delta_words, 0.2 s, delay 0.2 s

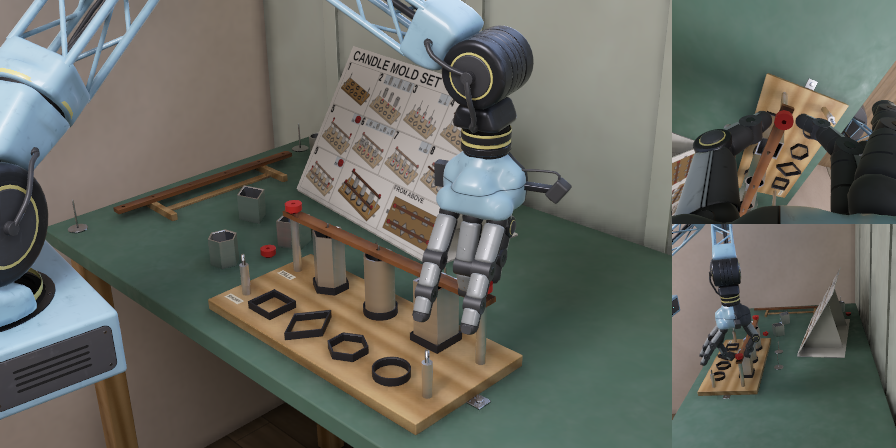R 161 573 1033, 0 100 1, -50 1 -86, 32, tips 0 -29 175, 30 116 164, 0 26 178, -30 118 162. Base. Camera 719, -2 43 90, 100 5 0

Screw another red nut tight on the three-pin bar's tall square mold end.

R up 1 ccw 43 open 1t500500500i500509494m500500500r500507494 B500500500
